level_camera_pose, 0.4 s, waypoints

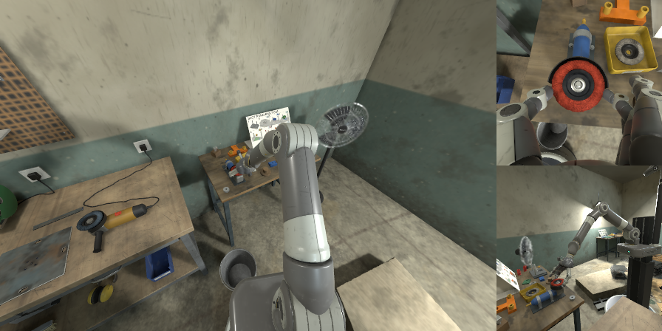R -55 761 772, -30 82 49, 85 0 53, 88, tips 0 -59 176, 30 96 176, 0 53 178, -30 95 177. Base. Head -8 43. Camera 875, 0 68 74, 100 0 0
R486690443470582549585500553088t500500500i500500500m500500500r500500500 B500500500 E500500

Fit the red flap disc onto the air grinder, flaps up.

R486691443470582549585500553094t500498500m500503500 B501500500 E501500
